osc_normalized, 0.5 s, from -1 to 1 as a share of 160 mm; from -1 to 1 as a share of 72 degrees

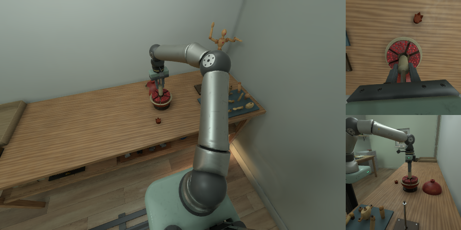R 660 -14 175, 0 0 -100, -5 100 0, 28. Camera 3 126 737, 57 -20 -79, -33 -94 0

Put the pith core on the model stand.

[0.006, -0.002, -0.184, -0.003, 0.001, 0.000, 1.00]
